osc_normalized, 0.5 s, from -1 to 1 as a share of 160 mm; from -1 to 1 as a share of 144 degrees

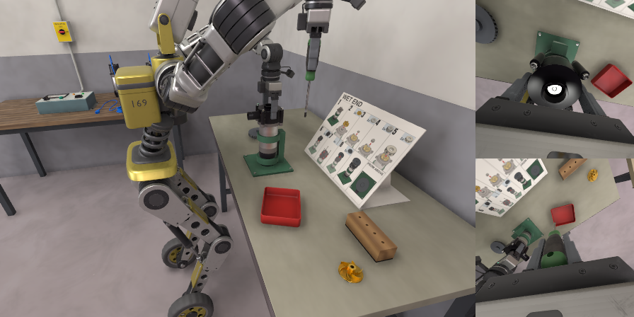R 373 -314 449, -1 0 -100, -50 -87 1, 32. L 386 -50 234, 0 0 -100, -11 -99 0, 88. Base. Camera -27 -910 565, 27 83 -49, 95 -32 -2

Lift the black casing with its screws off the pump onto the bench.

[0.000, 0.000, 0.000, 0.000, 0.000, 0.000, 0.59, 0.000, 0.001, 0.060, 0.000, 0.000, 0.000, -0.41, 0.000, 0.000, 0.000]
